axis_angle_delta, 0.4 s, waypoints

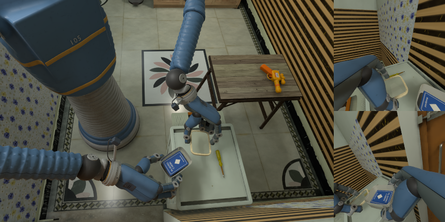R 828 -130 1055, 16 75 -64, 98 -21 0, 77, tips 27 21 198, 42 125 200, 11 123 200, -19 69 90. L 857 72 1038, 30 -38 -87, -79 -61 0, 59, tips 28 -16 198, 27 -129 200, 11 -73 101, -19 -69 90. Camera 884 -264 1835, -27 38 -89, 76 65 5

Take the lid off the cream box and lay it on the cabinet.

right position: -0.1 0.0 0.1; rotation: 0.70 -0.56 -0.45 0.2; gripper: 6.2; thumb: 0.2 2.8 -0.3; index: -0.1 -1.4 -0.2; middle: -0.1 -1.3 -0.4; ring: 0.0 0.0 0.0
left position: -0.1 0.2 -6.0; rotation: 0.12 -0.96 -0.25 0.3; gripper: 4.4; thumb: 0.0 -3.4 -0.4; index: 0.3 3.3 -0.5; middle: 0.0 0.1 0.1; ring: 0.0 0.1 0.0
